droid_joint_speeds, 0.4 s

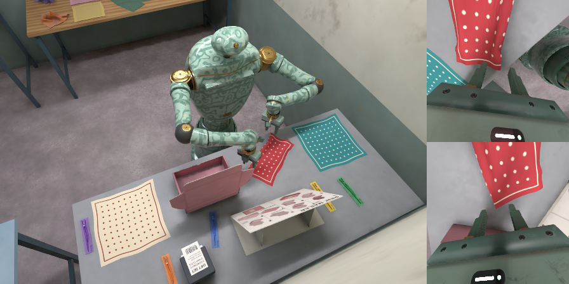R joints 101 21 -101 95 -122 86 -69, 521 -42 880, 14 10 -99, 85 50 17, 47. L joints 78 46 -80 136 110 -125 71, 375 175 879, 14 7 -99, -86 -49 -16, 47. Torso joints 265. Base. Camera 1018 -470 2039, -50 22 -84, 39 92 1

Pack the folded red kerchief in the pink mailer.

[0.07, -0.10, 0.10, -0.10, 0.11, 0.25, 0.40, 0.50, 0.00, 0.08, 0.33, -0.32, 0.27, 0.06, -1.03, 0.50, 0.002, 0.000, 0.000, 0.000]
